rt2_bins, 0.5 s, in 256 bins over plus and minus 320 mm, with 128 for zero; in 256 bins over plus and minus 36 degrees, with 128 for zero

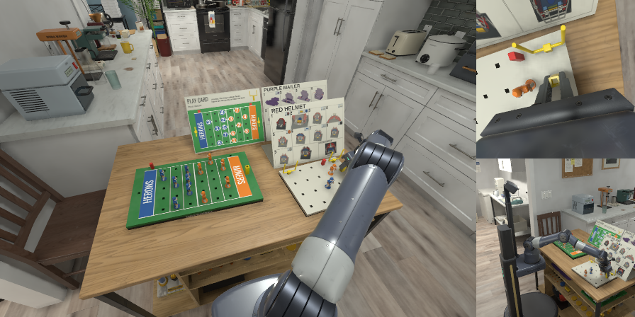R 528 -523 54, 34 2 -94, 7 -100 0, 17. Base. Head -14 44. Camera 21 131 726, 70 -18 -69, -25 -97 0

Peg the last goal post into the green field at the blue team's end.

0 128 128 135 128 128 128 255 128 128 128 128 128
